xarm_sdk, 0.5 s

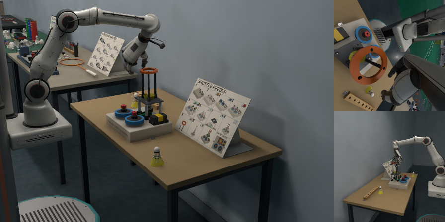R 610 1 302, 39 55 -74, -90 7 -42, 31, tips 21 30 177, 21 103 178, 9 62 105, -14 57 94, -31 55 84. Base. Camera -409 -1990 875, 49 80 -35, 86 -52 0
arm.set_servo_cartesian([609.7, 1.0, 302.1, -150.4, 31.3, -77.9])
arm.set_gripper_position(196)
arm.move_thumb(21.2, 29.7, 176.6)
arm.move_index(21.2, 103.5, 178.1)
arm.move_middle(8.9, 61.5, 105.0)
arm.move_ring(-14.1, 57.3, 93.8)
arm.move_little(-30.5, 55.5, 84.4)
base.move(0.0, 0.0, 0.0)

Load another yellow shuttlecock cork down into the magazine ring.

arm.set_servo_cartesian([611.3, 21.5, 279.2, -157.9, 11.1, -80.5])
arm.move_thumb(21.0, 29.5, 176.6)
arm.move_index(20.7, 103.1, 178.0)
arm.move_middle(8.8, 61.8, 105.4)
arm.move_ring(-14.2, 57.3, 93.9)
arm.move_little(-30.3, 55.9, 84.7)
base.move(0.0, 0.1, 0.0)
